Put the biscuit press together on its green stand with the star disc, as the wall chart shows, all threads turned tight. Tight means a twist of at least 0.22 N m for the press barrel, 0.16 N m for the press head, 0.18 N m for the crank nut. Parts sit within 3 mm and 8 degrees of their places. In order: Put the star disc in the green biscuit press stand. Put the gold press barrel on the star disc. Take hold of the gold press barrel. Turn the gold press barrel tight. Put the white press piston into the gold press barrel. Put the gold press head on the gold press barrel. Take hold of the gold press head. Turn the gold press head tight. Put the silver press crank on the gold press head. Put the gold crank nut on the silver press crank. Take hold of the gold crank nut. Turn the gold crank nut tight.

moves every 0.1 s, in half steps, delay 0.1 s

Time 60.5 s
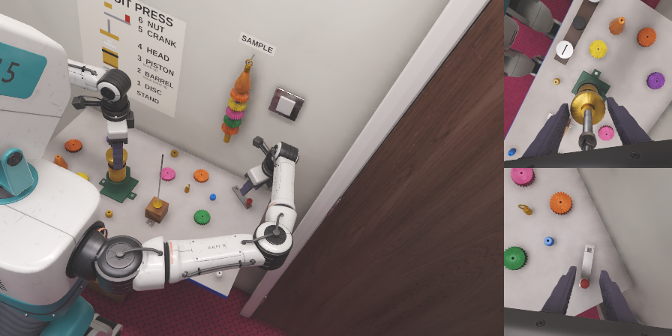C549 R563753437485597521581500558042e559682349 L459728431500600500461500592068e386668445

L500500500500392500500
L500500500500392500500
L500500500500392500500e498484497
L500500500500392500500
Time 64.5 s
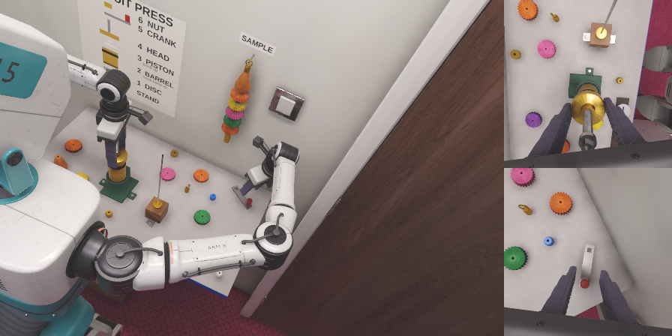C549 R563753437485597521581500558042e559681349 L459729431500600501476501403058e385656442

L500500500498608501500e497518507
L500500500498608501500
L500500500498608501500
L500500500498606501500e500516504
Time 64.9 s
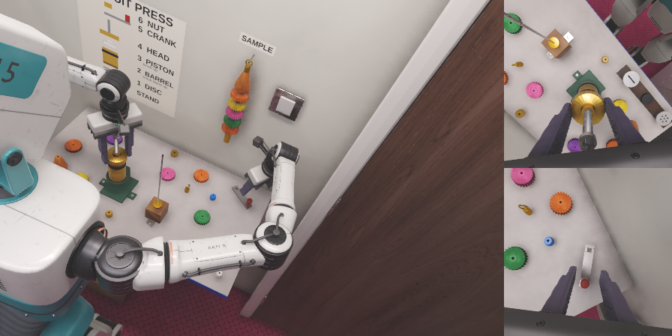C549 R563753437485597521581500558042e559681349 L459729431500600500413501450058e385660443

L500500500498606501500
L500500500498608501500
L500500500498608501500e502516503
L500500500500606500500
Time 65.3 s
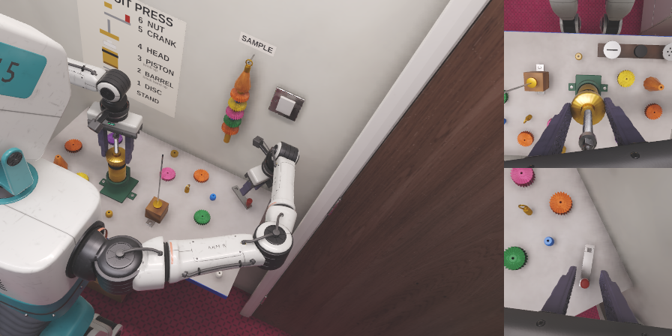C549 R563753437485597521581500558042e559681349 L459729431500600500404500529058e385665444

L500500500500606500500e501510502
L500500500500608500500
L500500500500608500500
L500500500500600500510e501508502
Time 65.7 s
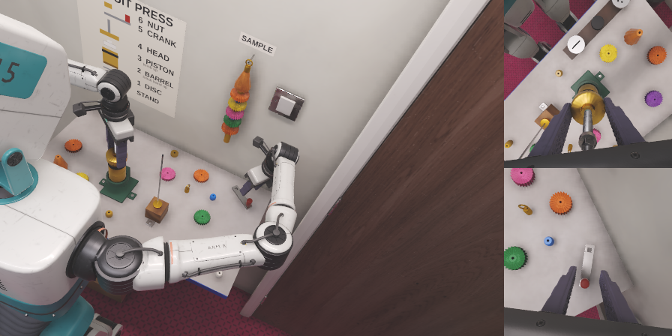C549 R563753437485597521581500558042e559682349 L459729431500600500455500589058e386667445

L500500500500564500500
hold
L500500500500504500500
hold
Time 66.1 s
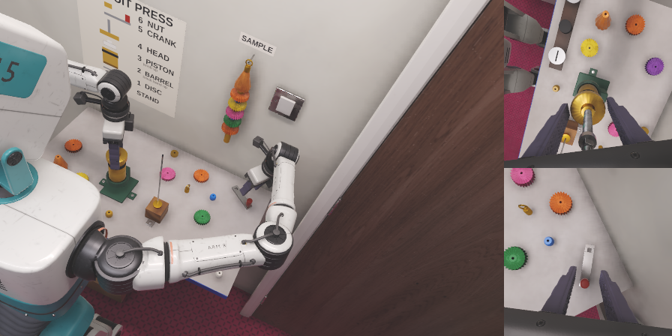C549 R563753437485597521581500558042e559681349 L459729431500600500492500600068e386669445

hold
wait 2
L500500500500454500500
L500500500500410500500
L500500500500394500500e496484498
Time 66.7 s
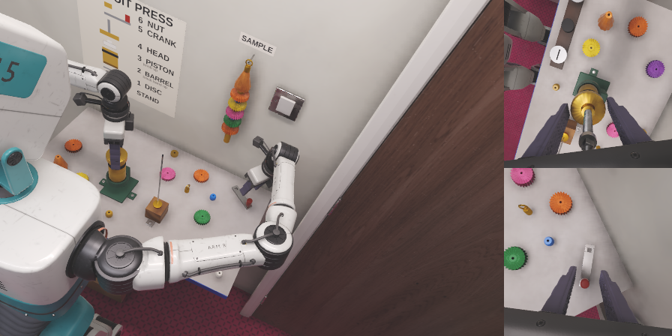C549 R563753437485597521581500558042e559681349 L459729431500600500478500598068e386669445

L498500501500392500500
L500498500500392500500
L500500500500392500500e498484497
L500500500501392502500
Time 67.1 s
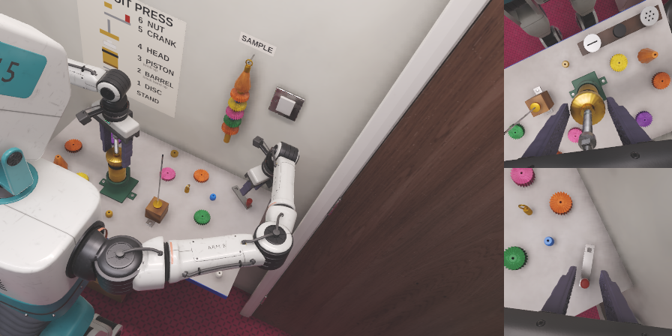C549 R563753437485597521581500558042e559681349 L459729431500600500420500560068e385666445

L500498500500394500500
L500500500500394500500e498484497
L500500500500392500500
L499500498500392500500
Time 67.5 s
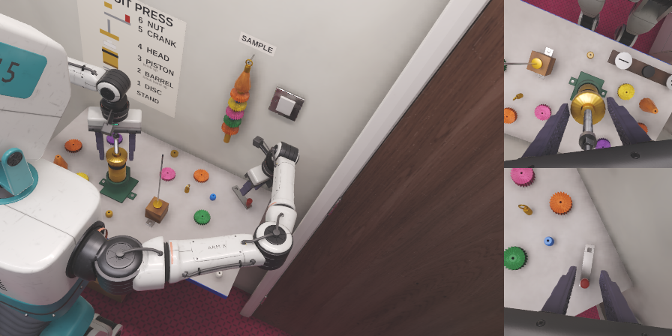C549 R563753437485597521581500558042e559681349 L459729431500600500403500474068e385662444

L500500500500394500500e499480494
L500500500500394500500
L500500500498392501500
L500500500498392501500e500478493
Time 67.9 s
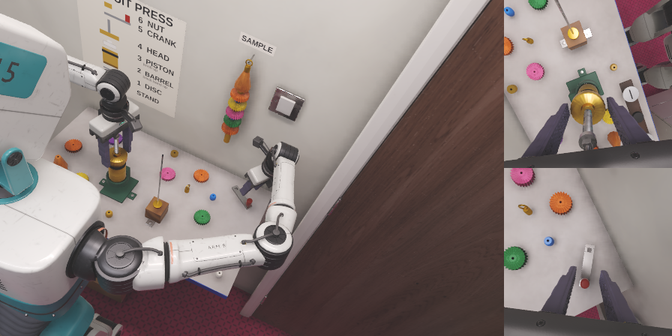C549 R563753437485597521581500558042e559681349 L459729431500600500452501412068e385658443

L500500500500392500500
L500500500500394500500
L500500500500394500500e501476490
L500500500500392500500
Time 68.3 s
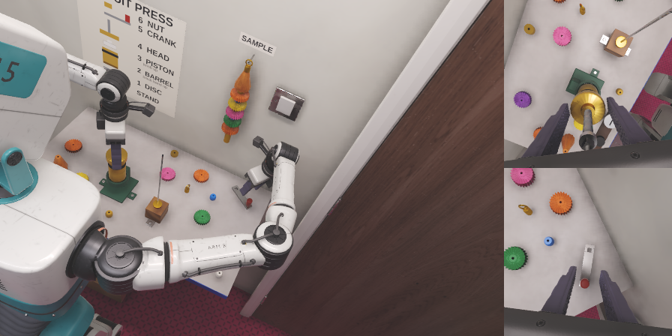C549 R563753437485597521581500558042e559681349 L459729431500600500522500402068e385654441

L499498498500392500500
L500500500500394500500e503474486
L500500500500394500500
L500500500500392500500
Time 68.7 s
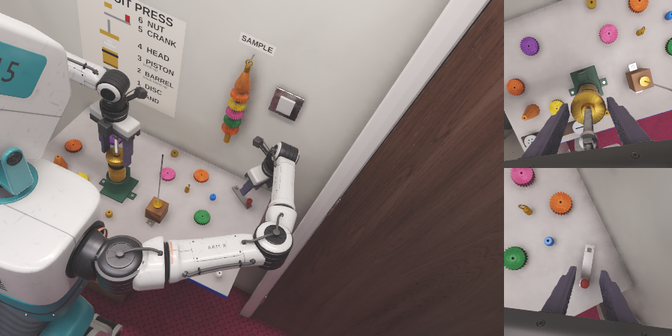C549 R563753437485597521581500558042e559681349 L459729431500600500590500457068e385649439

L500500500500400500500e505474485
L500500500500438500500
hold
L500500500
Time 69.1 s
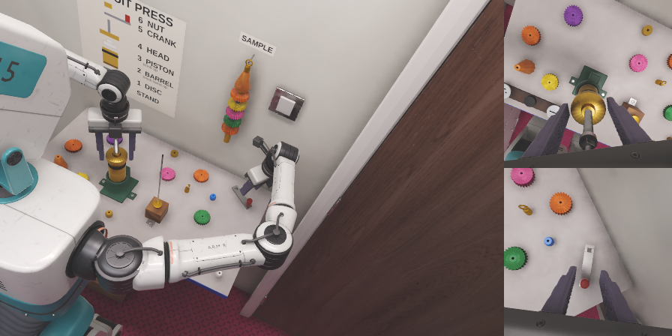C549 R563753437485597521581500558042e559681349 L459729431500600501597500523068e386644436

L500500500500500500481
hold
L500500500
hold
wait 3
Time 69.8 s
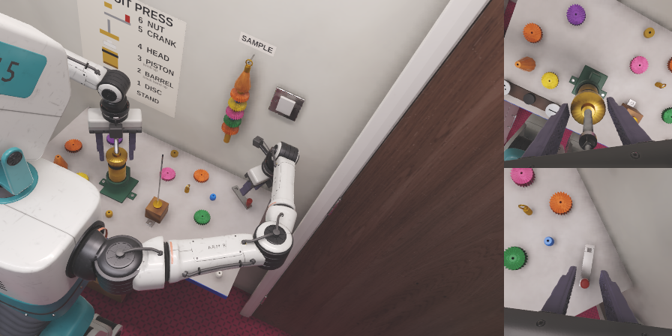C549 R563753437485597521581500558042e559681349 L459729431500600501597500524068e387644436

hold
hold
hold
L500500500500508500500
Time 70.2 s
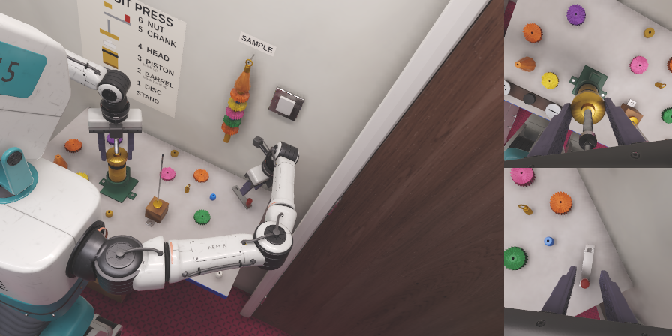C549 R563753437485597521581500558042e559681349 L459729431500600501597500524058e387644436

L500500500500546500500
L500500500500584500500e496522512
L500500500498602501500
L500500500498606501500e497526514
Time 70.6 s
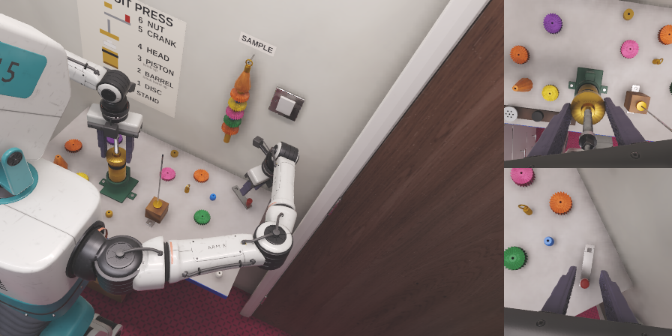C549 R563753437485597521581500558042e559681349 L459729431500600501598500482059e386646437

L500500500500608500500
L500500500500608500500e497522511
L500500500500608500500
L500500500500606500500
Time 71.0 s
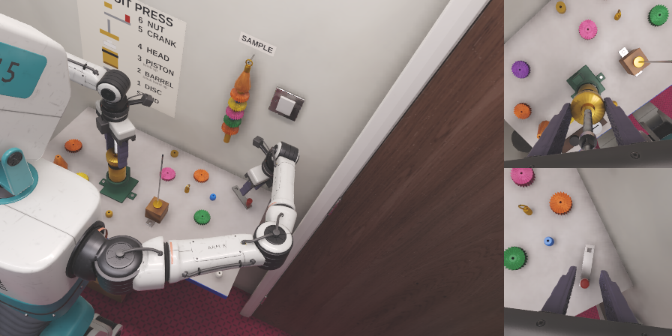C549 R563753437485597521581500558042e559681349 L459729431500600500554500416059e385652440

L500500500500606500500e498520508
L500500500500608500500
L500500500500608500500e500520507
L500500500500606500500
